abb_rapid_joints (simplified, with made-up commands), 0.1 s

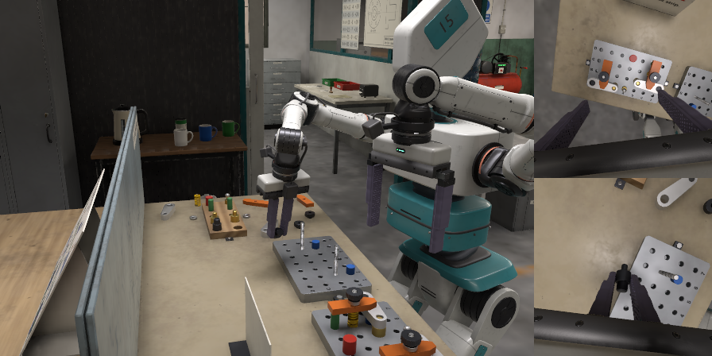R joints 110 9 -108 72 -74 92 -34, 523 -78 958, 2 -19 -98, -100 -4 -1, 27. L joints 134 44 -118 69 -63 105 -150, 499 360 1126, 0 0 -100, 17 -99 0, 128. Torso joints 317. Base. Camera 1066 963 1476, -42 -86 -30, -90 44 0
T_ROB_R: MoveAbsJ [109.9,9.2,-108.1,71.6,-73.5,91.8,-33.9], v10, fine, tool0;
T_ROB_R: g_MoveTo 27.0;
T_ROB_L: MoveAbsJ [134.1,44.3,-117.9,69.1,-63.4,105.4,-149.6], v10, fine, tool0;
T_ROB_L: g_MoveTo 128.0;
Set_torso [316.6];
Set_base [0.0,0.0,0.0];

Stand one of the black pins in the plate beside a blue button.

T_ROB_R: MoveAbsJ [110.9,17.4,-102.4,84.5,-67.8,79.9,-19.1], v600, fine, tool0;
T_ROB_R: g_MoveTo 0.0;
T_ROB_L: MoveAbsJ [134.2,44.3,-117.9,69.1,-63.4,105.5,-149.6], v10, fine, tool0;
Set_torso [315.6];
Set_base [-0.2,0.0,0.0];
